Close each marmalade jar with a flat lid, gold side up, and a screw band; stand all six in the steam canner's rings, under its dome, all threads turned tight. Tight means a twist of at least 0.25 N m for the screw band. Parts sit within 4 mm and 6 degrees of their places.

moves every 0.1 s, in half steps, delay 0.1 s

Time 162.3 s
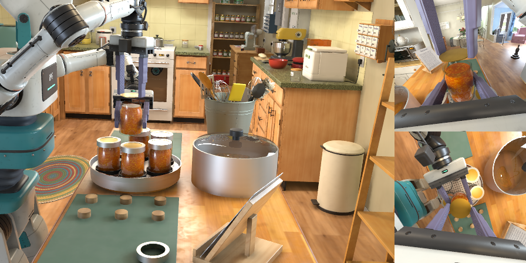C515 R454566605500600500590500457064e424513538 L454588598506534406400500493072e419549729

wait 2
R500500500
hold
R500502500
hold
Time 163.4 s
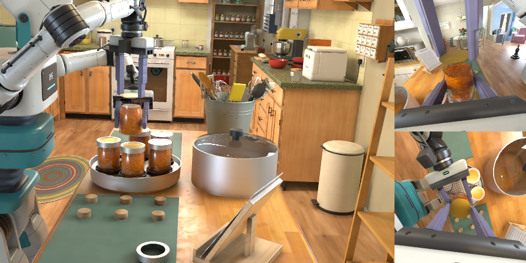C515 R454567606500600500590500456064e425513538 L455588598507534406400500493072e420549728

R499510504
R501516504
R501520503
R499520502
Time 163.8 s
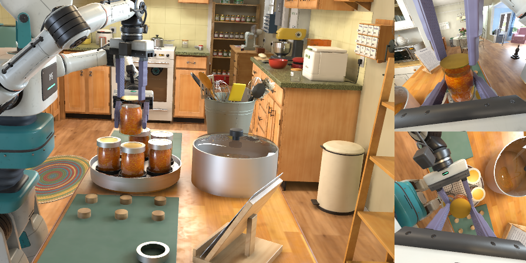C515 R454569606500600500590500456064e425513538 L455588598507534406400500493072e420549728

R499516502
R500510500500500500520
hold
hold
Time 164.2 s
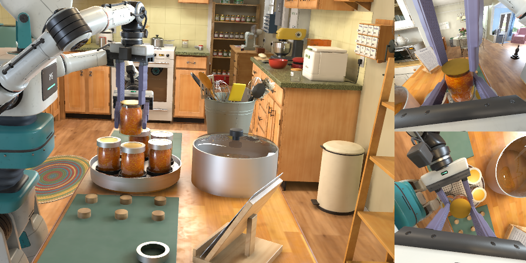C515 R454572606500600500590500456064e426515537 L455588598507534406400500493072e420550728

R500502500
hold
hold
R500490500
R500476500
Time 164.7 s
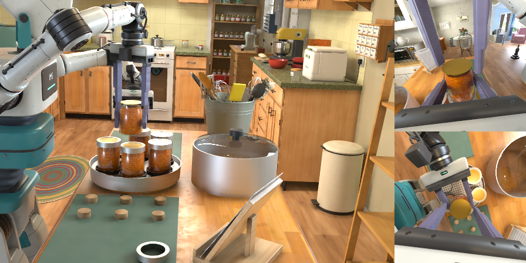C515 R454572606500600500590500456084e426515537 L455588598507534406400500493072e420549728

R503466480500494500503
R511466445500484500500
R519480416500478500500e482514443
R523502400500474500500e480524431
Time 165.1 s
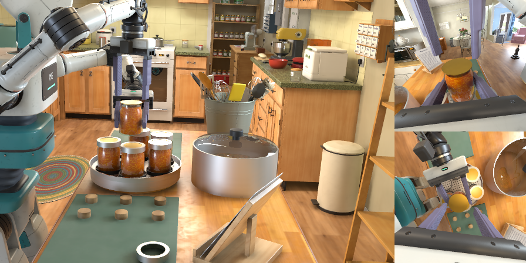C515 R456566598500600500593500464085e424516530 L455588598507534406400500493072e420549728

R524520398500470500500e481536428
R524534398498470499500e482544430
R523542400498472499500e480546436
R524548402498472499500e477546441
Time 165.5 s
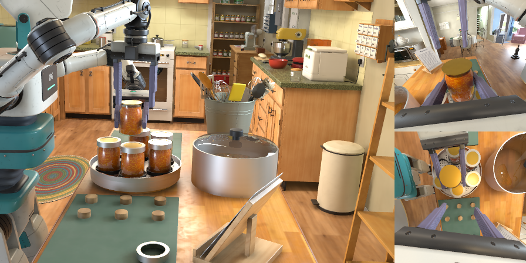C515 R462571576500600501599500485087e419525514 L455588598507534406400500493072e420549728

R523550404498472499500e475546444
R523548404498472499500e473544450
R522548404498470499500e473540456
R522548404500470500500
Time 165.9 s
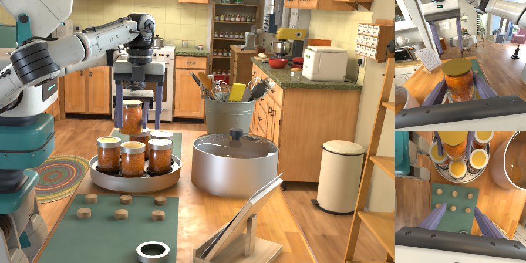C515 R467582554500600500600500507087e413535503 L455588598507534406400500493072e420549728

R523548404500472500500
R523550404498472499500
R523550404498470499500
R523548404498470499500e476526479
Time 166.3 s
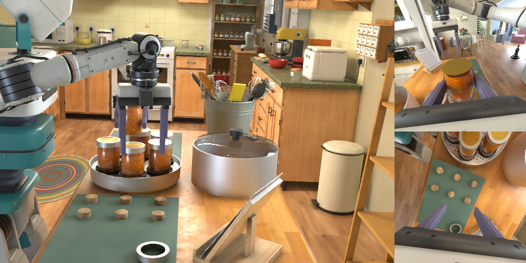C515 R472593533500600500596500529087e408544496 L455588598507534406400500493072e420549728

R522548404499472497500e481522483
R522548404499472497500e486522486
R523548404498472499500e494518494
R523548404498470499500e501512498
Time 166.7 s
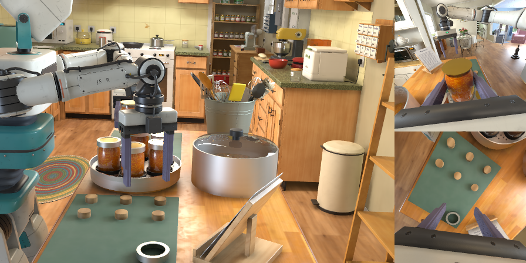C515 R477603514500600501588500547087e405548493 L454588598507534406400500493072e420549728

R523552411498470499500
R519562422499472497500
R515560446499476497500
R508546473498482499500
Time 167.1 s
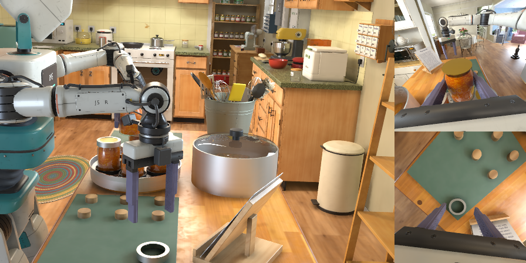C515 R482615494499600500576500565087e407551494 L455588598507534406400500493072e420549728

R504528495498490499500
R502512501
hold
R500498500501500498500
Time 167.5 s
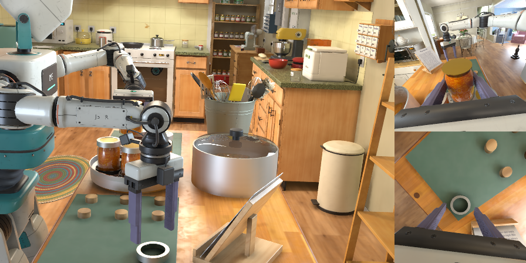C515 R483622491500600500570501572087e408554494 L455588598507534406400500493072e420549728

hold
hold
hold
R501512503
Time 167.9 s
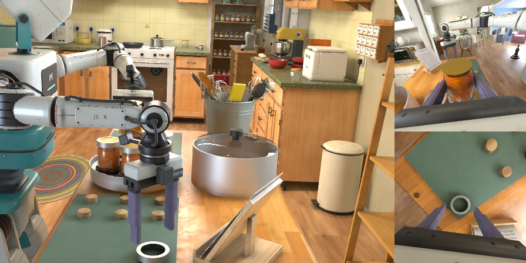C515 R483622491500600500570500572087e407554494 L455588598507534406400500493072e420549728

R501528503
R500540500
R500546500
R500540500
